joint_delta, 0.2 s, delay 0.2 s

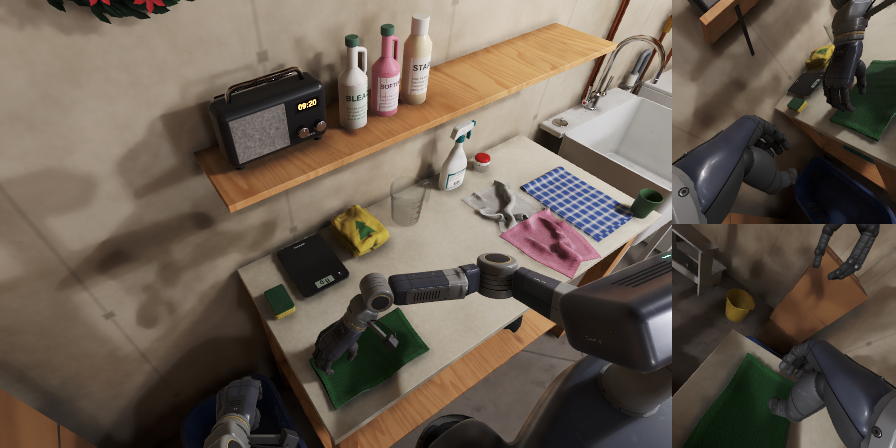R joints -8 66 -72 66 74 -62 -22, 438 203 89, 0 -2 -100, 4 100 -1, 43, tips 15 18 124, 21 76 126, 4 76 126, -13 77 122, -27 79 110. L joints -82 -56 122 103 86 -84 -32, 402 423 203, 16 -8 -98, -90 40 -18, 29, tips 15 -25 124, 21 -68 125, 4 -69 125, -13 -68 122, -27 -71 109. Torso joints 616. Base. Camera 37 403 1055, 61 -33 -72, -51 -86 -5

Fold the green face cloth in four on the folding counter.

R419491514377520529419501t500499500i500500500m500500500r500500500l500500500 L500500500501500500501501t500500500i500500500m500499501r500500500l500500500 B500500500
